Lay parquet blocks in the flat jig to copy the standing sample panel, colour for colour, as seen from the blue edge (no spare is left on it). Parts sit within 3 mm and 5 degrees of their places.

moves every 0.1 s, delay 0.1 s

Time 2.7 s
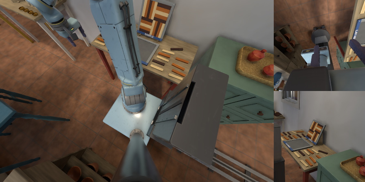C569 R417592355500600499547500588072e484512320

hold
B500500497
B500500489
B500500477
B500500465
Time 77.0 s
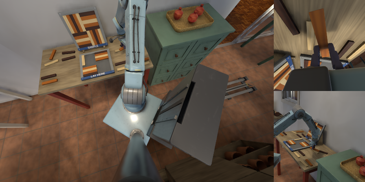C569 R465653418494600498571502429022e499544370

R450494479501482502500
R450495479501481502500e481499497
R448497479501481503500
R450498480501482503500
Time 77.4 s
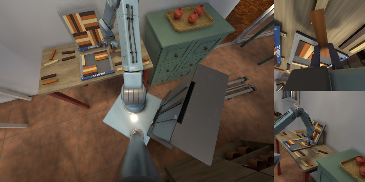C569 R444650409492600497587505452022e490542368

R448498479501482503500
R448499479501482503500
R448501480501481503500
R449502480502481503500e475510502
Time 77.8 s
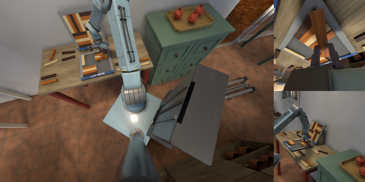C569 R422649400489599496597510477022e479544368

R449503479502481503500e474512502
R449504479502482503500e472513501
R452507480502482503500
R457510483502482503500
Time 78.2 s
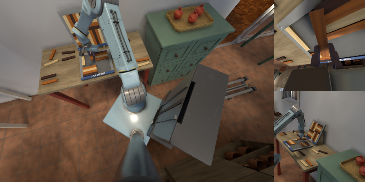C569 R400651391486599495599515506022e468549369

R467513487502484503500
R476516490502487503500
R488516496501493502500
R494515500
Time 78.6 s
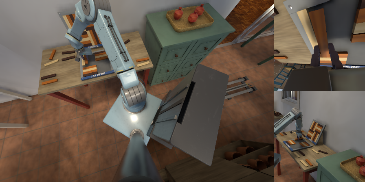C569 R387657385483598494594518527022e458556370

R497513501
R497510501501500500500
R496505502
R494502502
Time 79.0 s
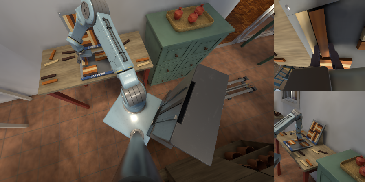C569 R385662386483598494594518528022e455560371

hold
R498500500500500500510
R498500500500500500508
R499500500
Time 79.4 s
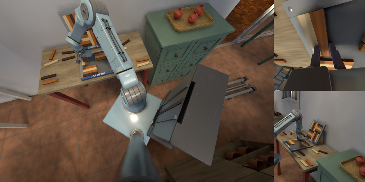C569 R384662386483598494594518528030e454562371

hold
hold
R499498500
R498497500
hold
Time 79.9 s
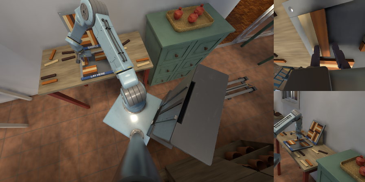C569 R384662386483598494594518528030e454562371

hold
hold
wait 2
R500492499
R499485500500501501500
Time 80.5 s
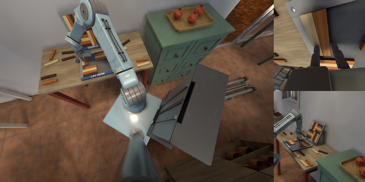C569 R383661386483598494594518528030e453561370

R493483501500507502500e503492496
R485486502500514504500e497494494
R478487503501517505500e491495491
R474488503501517505500
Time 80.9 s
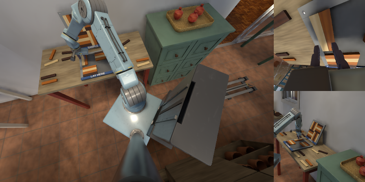C569 R379654387479598497596522515030e454558368

R470490504500517506500
R467491504499518506500
R466492505499518506500
R465494505499517507500
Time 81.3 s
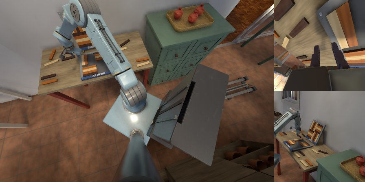C569 R366650389471596504595529489030e447558364

R465495505499517507500
R466496504499517507500
R465497504498517508500
R466498505498516508500
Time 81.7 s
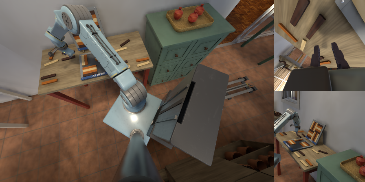C569 R351648391463593510586538465030e437562359

R464498505497516508500
R464499504497516508500
R466500504497515509500
R466501504497515509500e481524493
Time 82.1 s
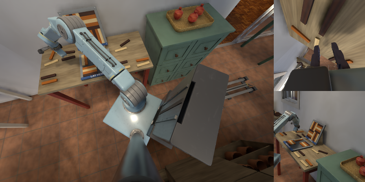C569 R335647393456588516570545444030e428569355

R466503505496516509500
R465505505496516510500
R467506504496514510500
R471507503496514510500
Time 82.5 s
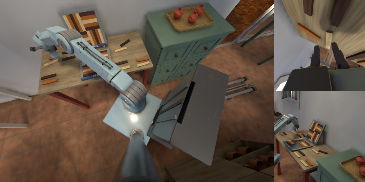C569 R320649395449583522548549427030e419582351

R476509503495514510500
R479511502495514510500
R486513503495512509500
R493514502496510508500
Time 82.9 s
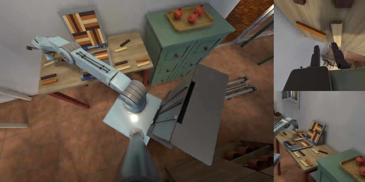C569 R311653396443577527525548416030e412596346

R497510501498506505500
hold
hold
hold
R500506501
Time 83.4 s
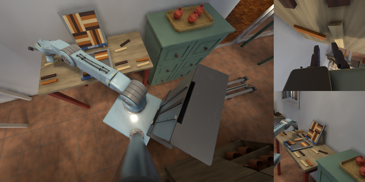C569 R309656396440575529516546413030e411600345

R500511501
R500512500
R501507499
R505503496498500497500
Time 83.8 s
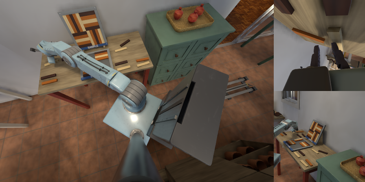C569 R309660396440575529516546413030e411603345

R510503493496500493500
R514504491495500490500
R517505489495500488500
R518505487494500487500
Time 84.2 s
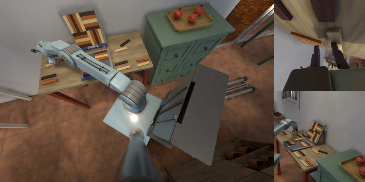C569 R313661394447581525520541411030e411599345

R519505487493500487500
R519506487494500487500
R518505488494500487500
R516505489495500489500
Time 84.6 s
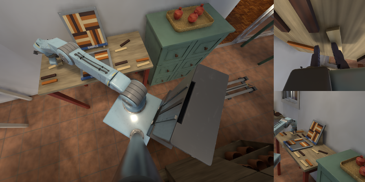C569 R321662388463591517526528408030e411595344

R513504491496500491500
R508502494
R502498498499500498500
R500492500
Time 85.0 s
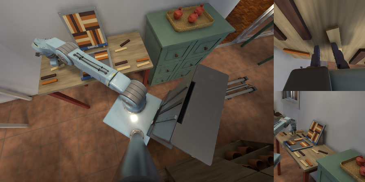C569 R327663384475596512529519406030e410594343

R499487500
R500490500
hold
hold
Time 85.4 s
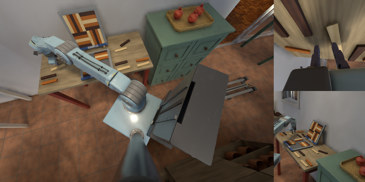C569 R326660384475596512530519406030e410593343

hold
R504494496496495499500
R508491492492490499500
R511494491490488499500
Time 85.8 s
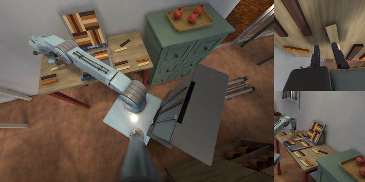C569 R328658383475597507534515407030e411592344

R512503490489489498500
R508510492490490499500
R504512496492492499500
R501509499495495500500
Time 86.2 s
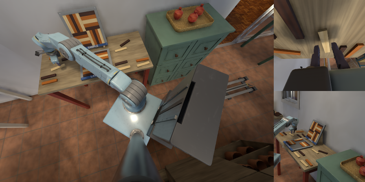C569 R332660380477597489549501413030e414592348

hold
R500500500500500500500
hold
hold
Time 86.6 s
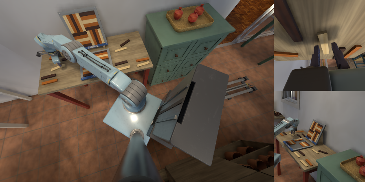C569 R332661380478596485551499414030e414597349

R500508500
R499516499
R499514499
R500505500
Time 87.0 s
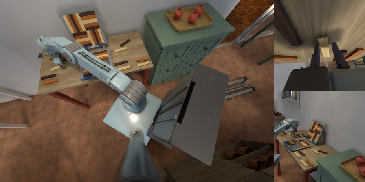C569 R332666379478596485551499414030e413599349

hold
hold
hold
R500500500500500500470
hold
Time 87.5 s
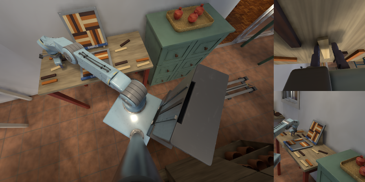C569 R332666379478596486551499414030e413600349

hold
hold
hold
hold
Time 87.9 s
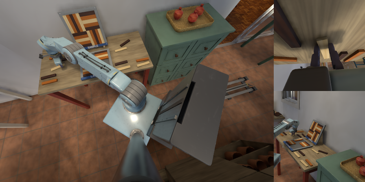C569 R332666379478596485551499414022e413600349

R500495500
R500485500
R500483500
hold
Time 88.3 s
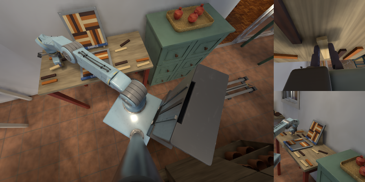C569 R331662380477596486551499414022e413598349

R500499500
hold
hold
R513493501501493499500e511479509
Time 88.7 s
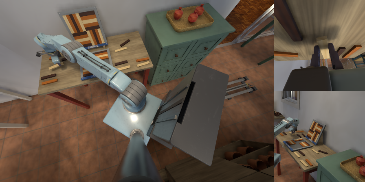C569 R332661379478596486551499414022e413597349

R527485501502485499500
R539481503502482499500
R545486501501483498500
R550488502501483498500
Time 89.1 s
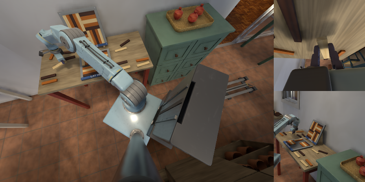C569 R344655380482597484568501427022e421582354

R553489503501482498500
R552492502500482498500e536469515
R553494502500482498500
R555495503500482499500
